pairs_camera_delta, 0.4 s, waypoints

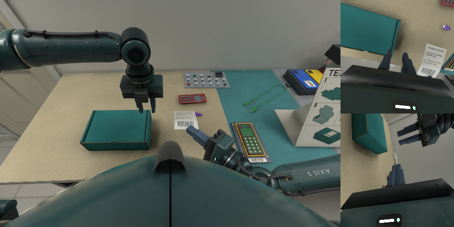R 65 53 443, -66 -51 55, -1 -72 -69, 0. L -76 -16 474, 0 61 79, 100 -2 2, 30. Base. Head 0 52. Camera 537, 0 -61 -79

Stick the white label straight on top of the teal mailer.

R: position x=+0 y=+0 z=+0 grip=-1 | L: position x=+0 y=+0 z=+0 | base forward=+8 left=+50 turn_left=-0.2 | head pan=+0.1 tilt=+0.0
